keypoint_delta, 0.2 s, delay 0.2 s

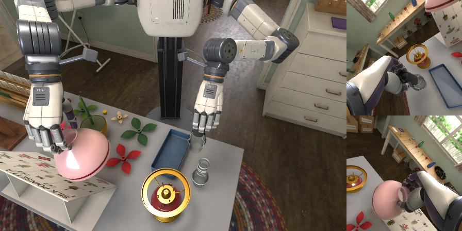R -250 414 283, 3 100 0, 0 0 -100, 48, tips 15 16 124, 21 77 125, 4 82 125, -13 74 122, -28 77 109. L 93 511 409, 0 100 -1, 27 1 96, 33, tips 16 -25 124, 21 -73 125, 4 -73 125, -12 -68 122, -28 -70 110. Base. Camera 829, 1 77 64, 100 -1 0

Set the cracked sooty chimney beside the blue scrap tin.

R500499501500500484500500514t501517497i498493499m501491498r501498500l500500500 L524590536497499489504500517t501482495i499513497m500508498r500500500l500500500 B500500500
